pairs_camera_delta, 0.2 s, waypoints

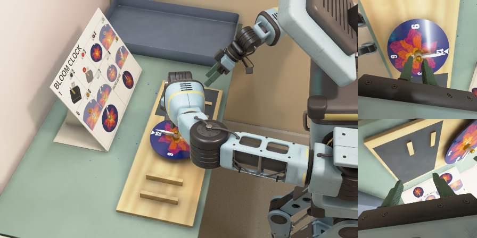R 111 -151 1635, -64 62 45, -13 49 -86, 69. L -6 27 1488, -4 66 75, -83 -44 35, 21. Base. Camera 2031, 3 -67 -74

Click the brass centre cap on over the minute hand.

R: position x=+0 y=+0 z=+0 | L: position x=+5 y=+19 z=-32 rotation rx=+4.2 ry=-2.4 rz=+2.2 | base forward=+0 left=+0 turn_left=+0.0
